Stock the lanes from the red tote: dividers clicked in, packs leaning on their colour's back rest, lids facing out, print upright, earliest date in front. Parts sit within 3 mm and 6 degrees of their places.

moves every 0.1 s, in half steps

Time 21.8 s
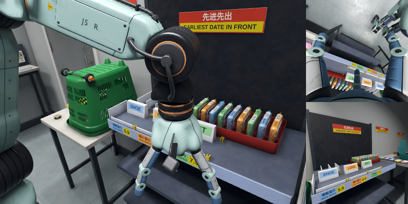C525 R508579327500600499424501565142t500418647i571541647m429541647e428490350

hold
B503499500
B512495500
B523489500
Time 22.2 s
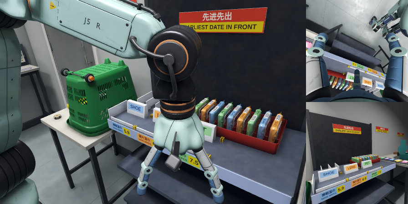C525 R510579328501600499424501565142t500418647i571541647m429541647e429490351

B534484500
B544480500
B551476500
B556474500
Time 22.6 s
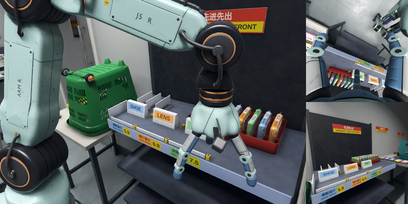C525 R527579336500600499424501565142t500418647i571541647m429541647e447490359

B558473500
B557474500
B554475500
B548478500
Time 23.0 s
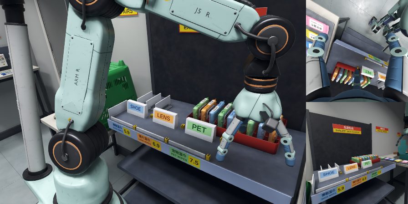C525 R555579349500600499424501564142t500418647i571541647m429541647e472490370

B541481499
B532485499
B521490500
B510496501
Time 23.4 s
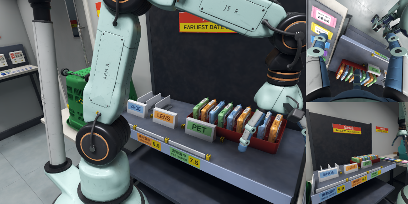C525 R568580354500600499424501565142t500418647i571541647m429541647e487490377

hold
hold
hold
hold
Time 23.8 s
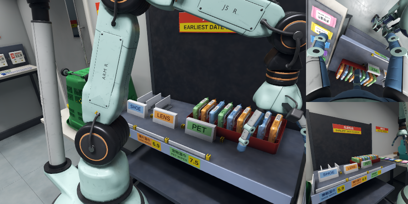C525 R567579354500600499424501565142t500418647i571541647m429541647e487490377

hold
hold
hold
R500508500e500506500
R500520500e501518502
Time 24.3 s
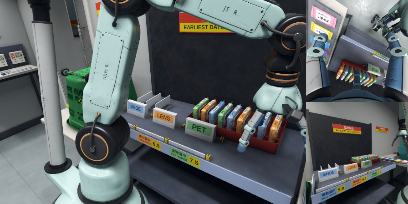C525 R567581354500600499424501565142t500418647i571541647m429541647e487490377

R500526500e501528502
R500522500e499524503
hold
hold
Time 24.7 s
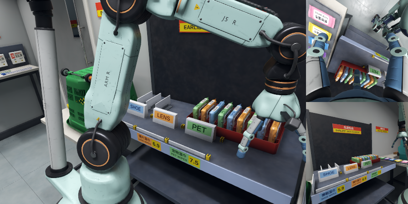C525 R567584354500600499424501564142t500418647i571541647m429541647e487495378

hold
hold
hold
R493502513t500507500i494497500m506497500
R483504532t500512500i490494500m510494500
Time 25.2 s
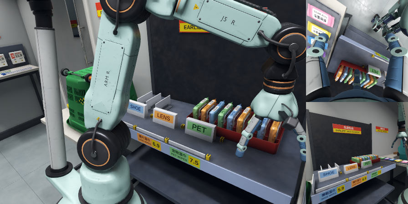C525 R566585356500600499424501565140t500422647i568539647m432539647e487495378

R469508560t500511500i490494500m510494500
R458510585t500509499i491495499m509495499
R450512600t500506500i491495500m509495500
R446512605t500505500i490495500m510495500
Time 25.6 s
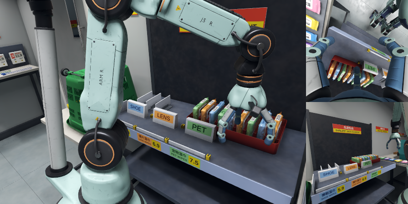C525 R557587375501600499424501564114t500434647i556532647m444532647e477493381

R445512608t500506500i490494500m510494500
R445512608503498501500t500507500i490494500m510494500
R445514608t500508500i490494500m510494500
R445514608t500508500i490494500m510494500
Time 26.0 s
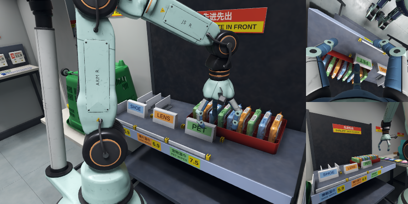C525 R546590399501600499423501564090t500442647i544525647m456525647e468491381

R446514610t500508500i490494500m510494500
R446514610t500508500i490494500m510494500
R446512610t500508500i489494500m511494500
R446512610501498502500t500510500i489494500m511494500
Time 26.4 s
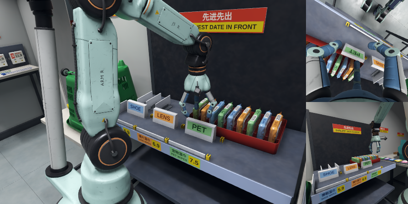C525 R534593423501600499423502564066t500452647i532519647m468519647e468491379

R446512610t500512500i489494500m511494500
R446514610t500512500i489494500m511494500
R446514610t500512500i491494500m509494500
R446514610t500512500i495497500m505497500
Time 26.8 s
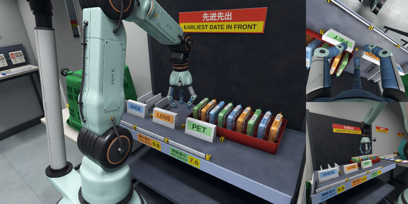C525 R522596446501600499422502563038t500466647i521512647m479512647e474493384

R446514610t500513500i497498500m503498500
R447514611t500504500i497499499m503499499
R447514611t500506497i489494495m511494495
R446512610503498501500t500504500i499500500m501500500
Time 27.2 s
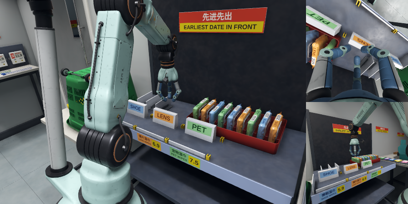C525 R510598470501600499422501563023t500476646i514509645m486509645e479497397

R446512610t500508498i492495497m508495497
R447514611t500514495i487492492m513492492
R447516611t500501500i504502501m496502501
R447514611t500497502
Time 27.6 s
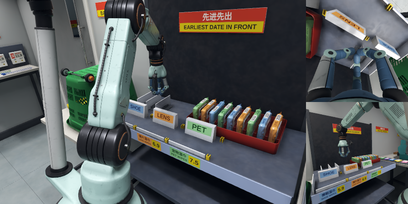C525 R500601491501600499422501562004t500486643i507504641m493504641e480504414

R446514610
R446514610501498502500
R446514610
R448514609
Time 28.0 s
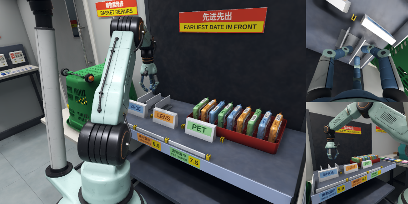C525 R487604518500600499421501562025t500479646i518510646m482510646e477517432

R450516608
R451518602
R461524578
R475532550
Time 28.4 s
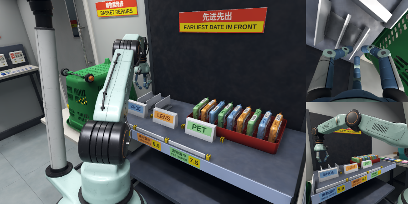C525 R477609537500600499421501562026t500479646i518510646m482510646e472538450

R490538524
R498542508
R501532502
R502520499
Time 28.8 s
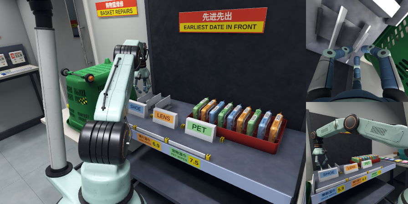C525 R477616539500600500421500562026t500479646i518510646m482510646e471544453

R502510499
hold
R500502500
hold
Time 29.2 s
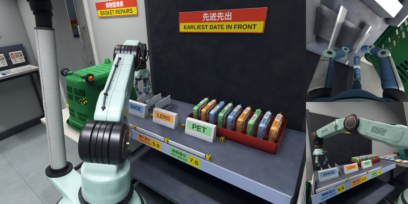C525 R477617539500600500421500562026t500479646i518510646m482510646e471544453

hold
hold
R504510503
R506520503502498499500t500504500i497498500m504498500
R505532502
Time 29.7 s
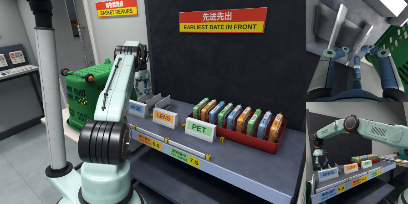C525 R477619539500600500421500561025t500480646i518510646m482510646e471545453

R503540501500500500500t500502500i499499500m501499500
R502538499t500506498i493496497m507496497
R500528500t500504500i497498500m503498500
R500518500
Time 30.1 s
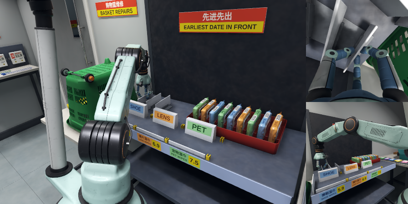C525 R478627539500600500421500561013t500486645i513507645m488507645e472547454

R500510500t500502501i499500502m501499502
R500504500t500504501i497499501m503499501
R500502500t500504500i496498500m504498500
Rt500499500i495497500m505497500
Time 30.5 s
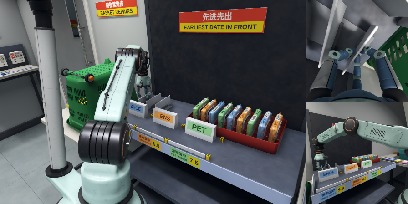C525 R478628539500600500421500561010t500488647i511507647m489507647e472547454

Rt500499499i495497499m505496499
Ri495496499m506496499
Ri494496499m506496499
hold
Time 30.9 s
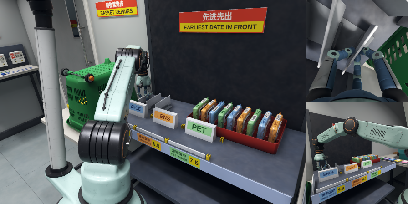C525 R478628539500600500421500561006t500487647i508506648m492506648e472547454

Rt500509496i489493493m512492492
Rt500518490i479487483m522486482
Rt500523486i472483475m528483474
Ri474484476
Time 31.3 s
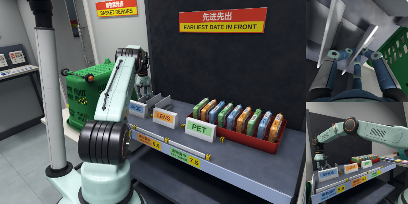C525 R478628539500600500421500561001t500489646i506504646m495504646e472547454

Rt500522487i474484477m527483476
hold
hold
R500482500
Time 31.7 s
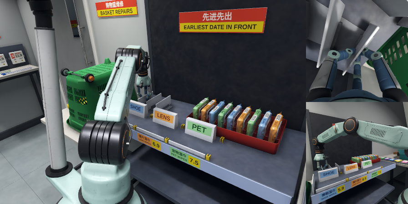C525 R478628539500600500421500561000t500489646i505504646m495504646e472547454

R500460500
R500430500
R500406496
R512406480
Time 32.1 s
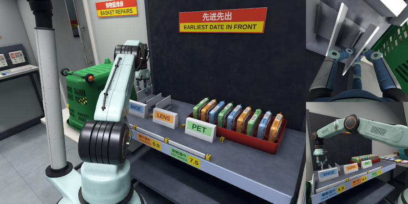C525 R478614539500600501421500561000t500489646i505504646m495504646e471543452

R527422458
R546450429500500500500
R559474408502500499500
R567490397
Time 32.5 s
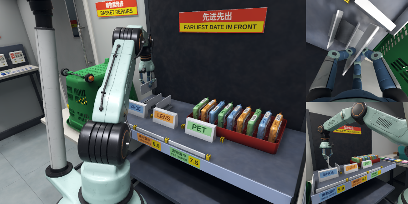C525 R487603525501600502421500561000t500489646i505504646m495504646e476524439

R568498394499500498500
R566500395499500498500
R567500393499502498500
R566500395499502498500
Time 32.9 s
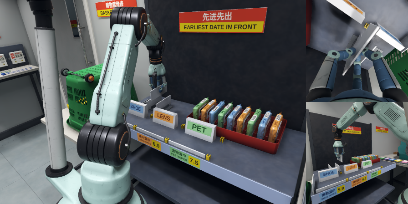C525 R502602502502600503421500562000t500489646i505504646m495504646e481509421

R566500395499500498500
R568500394499500498500
R568500394
R567500397501500497500
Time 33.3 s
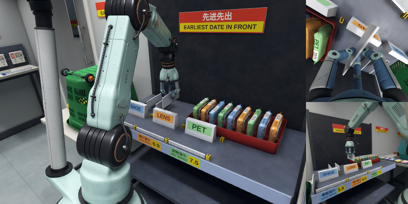C525 R516602478502600503421500562000t500489646i505504646m495504646e482501405

R567500397
R568500394
R567500397499502498500
R567500397
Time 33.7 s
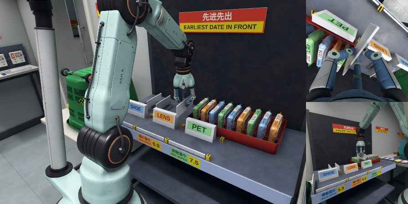C525 R531602455503600504422500562000t500489646i505504646m495504646e481496394

R567500397498500496500
R568500396500500496500
R567502397
R565512403
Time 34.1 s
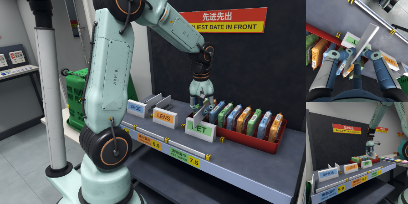C525 R545602432505600505422501562000t500489646i505504646m495504646e480494388

R558528414499500498500
R541552441
R522570470
R510572490
